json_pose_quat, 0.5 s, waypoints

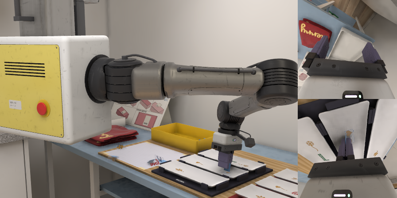R 391 -374 47, -15 5 -99, -94 30 16, 0. L 407 449 236, 0 0 -100, 0 100 0, 94. Base. Camera -752 -802 475, 83 53 -17, 53 -85 -1
{"right": {"position": [0.391, -0.374, 0.047], "rotation": [0.046, 0.586, -0.806, -0.064], "gripper": 0.000}, "left": {"position": [0.407, 0.449, 0.236], "rotation": [0.000, 0.000, -1.000, 0.000], "gripper": 0.094}, "base": [0.000, 0.000, 0.000]}

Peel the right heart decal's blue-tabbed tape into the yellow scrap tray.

{"right": {"position": [0.395, -0.374, 0.041], "rotation": [0.044, 0.583, -0.810, -0.056]}}
